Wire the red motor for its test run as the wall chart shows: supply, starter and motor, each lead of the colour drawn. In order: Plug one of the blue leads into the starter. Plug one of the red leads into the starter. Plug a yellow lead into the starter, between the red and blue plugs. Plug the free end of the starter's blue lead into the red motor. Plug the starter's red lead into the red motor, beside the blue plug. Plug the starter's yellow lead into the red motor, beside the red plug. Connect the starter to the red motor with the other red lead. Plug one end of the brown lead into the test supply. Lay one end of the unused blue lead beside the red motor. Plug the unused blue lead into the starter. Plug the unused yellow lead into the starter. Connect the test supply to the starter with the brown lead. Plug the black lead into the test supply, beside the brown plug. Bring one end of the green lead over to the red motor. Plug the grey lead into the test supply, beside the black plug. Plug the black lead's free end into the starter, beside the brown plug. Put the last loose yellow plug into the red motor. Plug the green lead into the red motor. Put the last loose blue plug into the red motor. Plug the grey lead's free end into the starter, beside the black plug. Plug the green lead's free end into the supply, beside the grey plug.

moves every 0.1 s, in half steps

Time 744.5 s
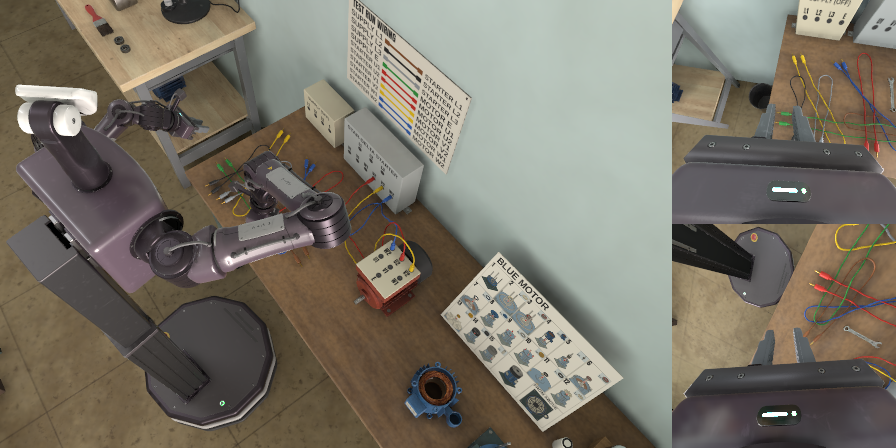C561 R444826425483598495535511593027e493723375 L392821518545576547568506427024e302800442

hold
hold
hold
hold
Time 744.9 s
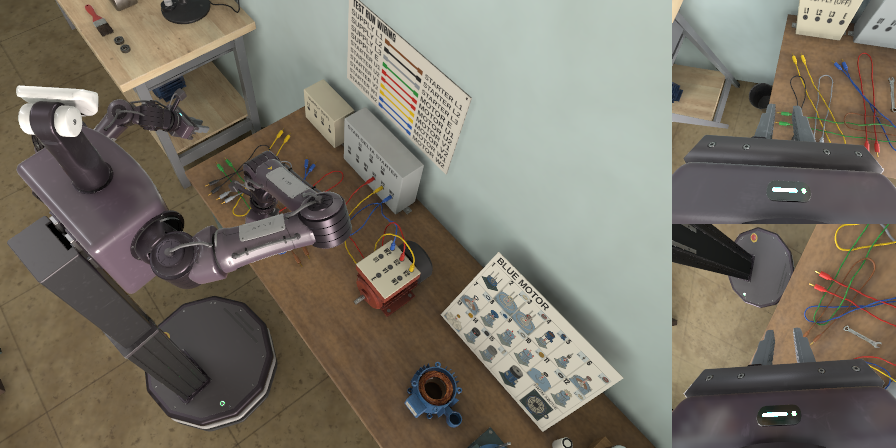C561 R443826426483598495535511593027e493723376 L392821519545576547568505427024e303800442

hold
hold
hold
R499510498e501510502 L499508498e502512504
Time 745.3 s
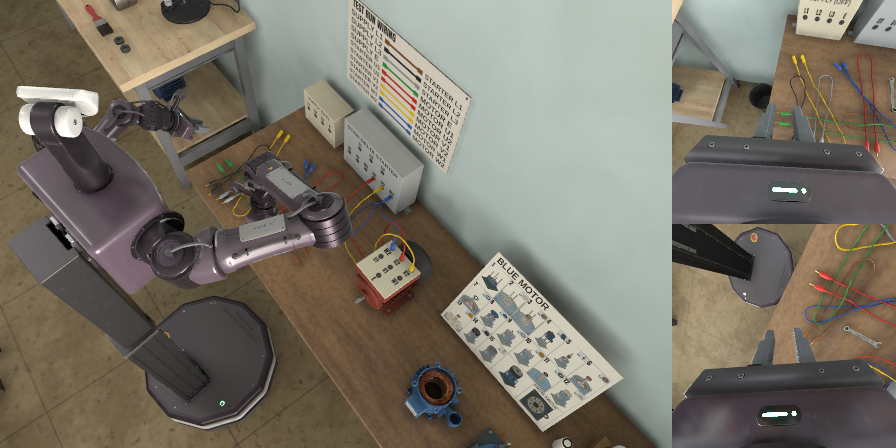C561 R443826426483598495535511593027e493723376 L392821518545575547568506427024e302800442

R499526498e501528502 L499526498e502528504
R499540498e501540502 L499540498e501540502
R499546498e499544503 L499546498e500542500
R499544498e499544503 L499544498e500542500
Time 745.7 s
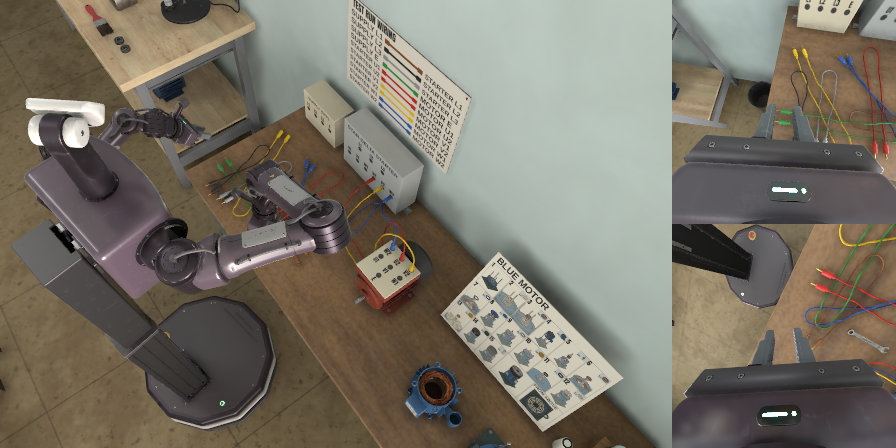C561 R443836426483598495535511593027e493731376 L392831518545576547568505427024e302807442

R499534498e500540500 L499534498e504542505
R501520497e501526497 L498520496e506534508
Le505514506
L499498498
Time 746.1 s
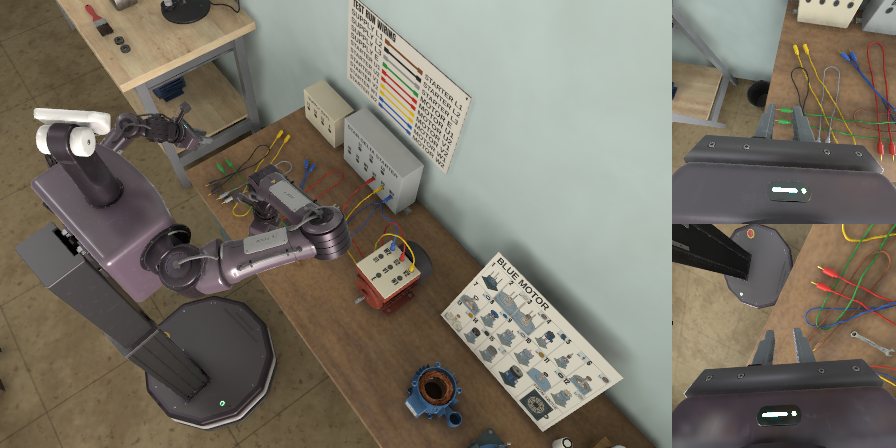C561 R443839426483598495535511593027e493736376 L392834518545575547568506427024e302813443

hold
hold
hold
Re503514496
Re506536490
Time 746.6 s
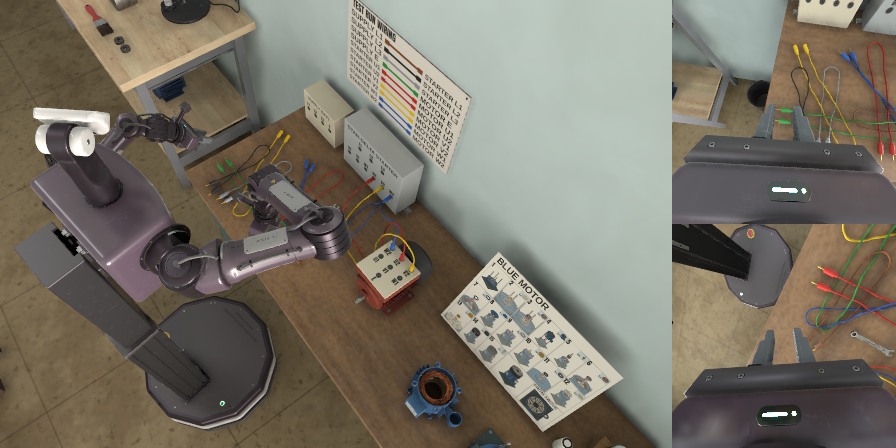C561 R443839426483598495535511593027e493738375 L392835518545576547568505427024e302813443

R498498496e508552485
Re507558483
Re503556483
Re501554488
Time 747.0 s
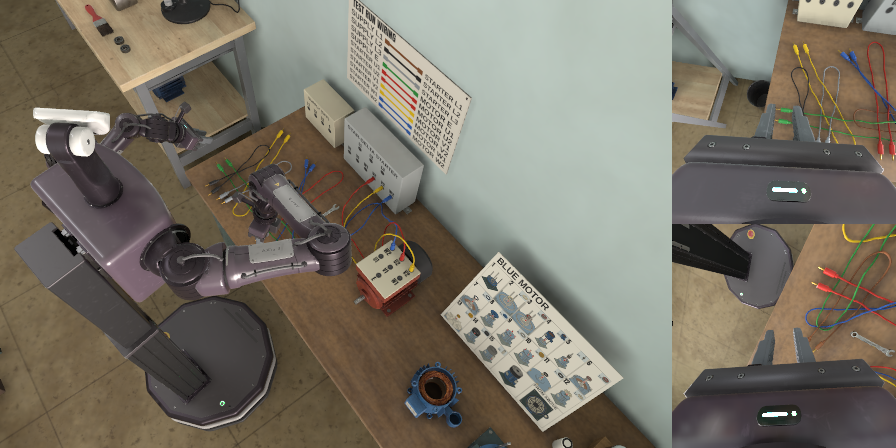C561 R443839426483598495535511593027e495749371 L392835518545576547568506427024e302813442

Re497556490
Re497554488
R499500498e495542494
Re496524497
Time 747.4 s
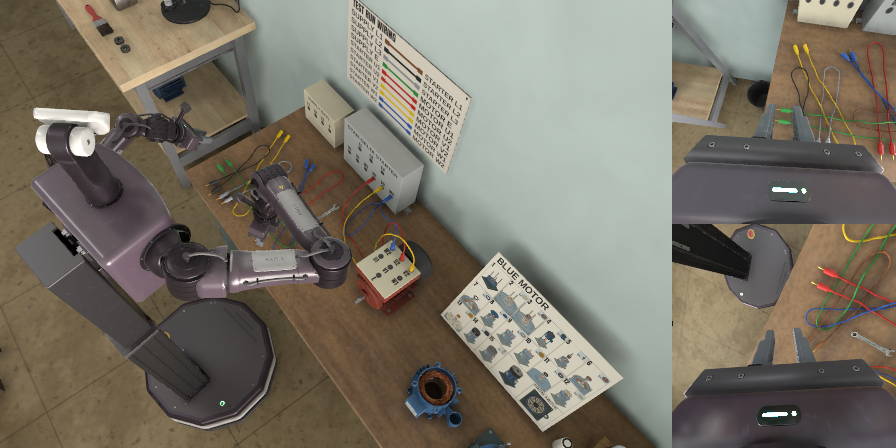C561 R443839426483598495535511593027e494760369 L392835518545576547568506427024e302813442

hold
hold
hold
R497502504499492503500e501490511
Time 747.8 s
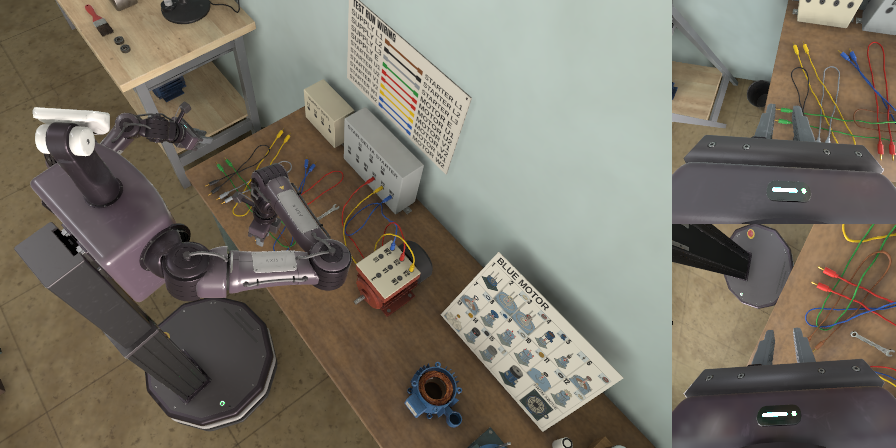C561 R443840426483598495534511593027e494761369 L392835518545576547568506427024e302813442

R495506512499484507500e499480525
R492512524497470513500e497472539
R490516534498458519500e492468555
R487518542499450525500e484462572
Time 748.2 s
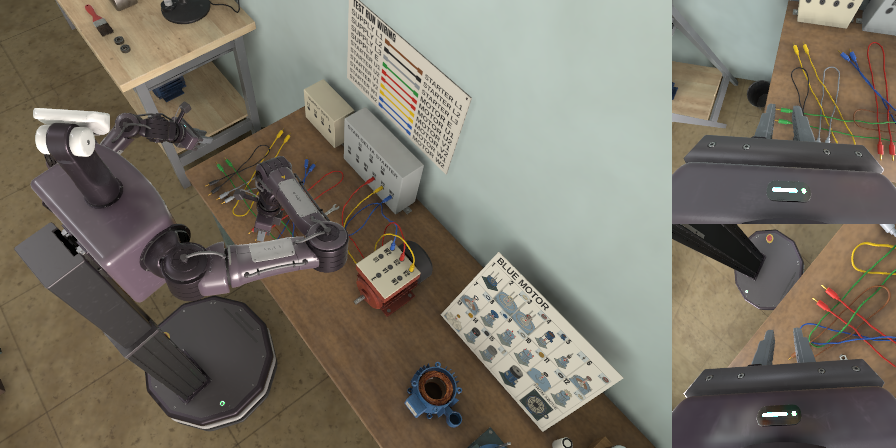C561 R441843432473596487507515599027e493756377 L392834518545576547568506427024e302813443

R486520545500446527500e475468577
R487522546503446530500
R487522546504448531500
R489526541506454530500
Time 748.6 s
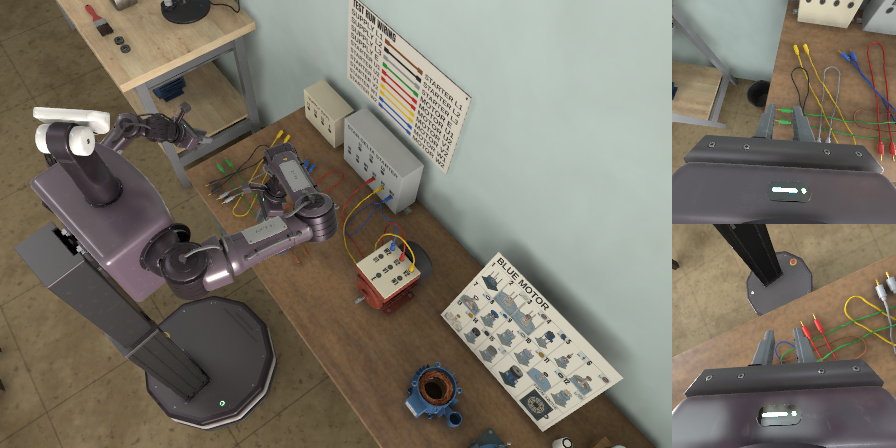C561 R439848443460588475464510593027e486753394 L392835518545576547568506427024e302813442

R490534534507460528500
R491546522505472520500
R492556515505482511500
R495560507504490507500
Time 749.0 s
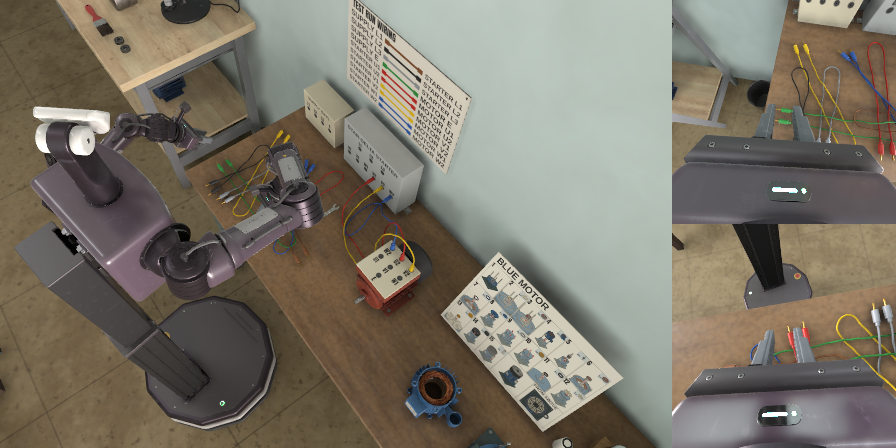C561 R437859449453583469446501584027e478759406 L392835519545576547568505427024e302813442

R497554504
R500540500
R497526499502500499500
R499512498
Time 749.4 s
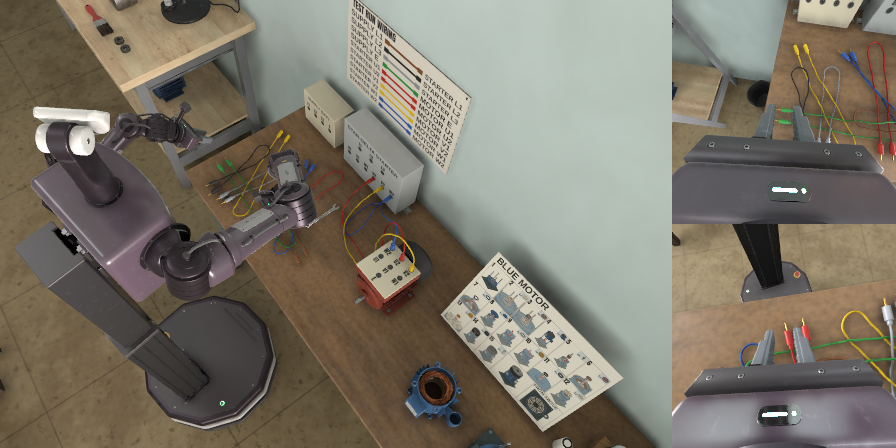C561 R436867449453582469445500584027e473765409 L392835518545576547568506427024e302813442

hold
hold
hold
R498516501
R495534504501500502500
